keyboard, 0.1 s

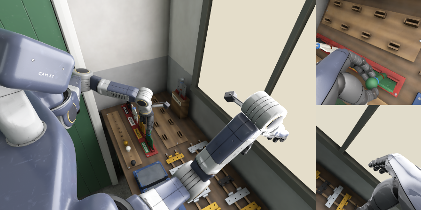R 314 490 377, 0 100 0, 83 0 55, 96, tips 15 -12 123, 21 106 124, 4 106 125, -13 107 122, -28 104 102. L -46 761 668, -4 91 -41, -8 -41 -91, 19, tips 16 -26 124, 24 -60 125, 6 -61 125, -10 -41 57, -22 -42 51. Base. Camera 1749, 0 66 75, 100 0 0

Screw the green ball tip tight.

L> d1 s1 e12 x15
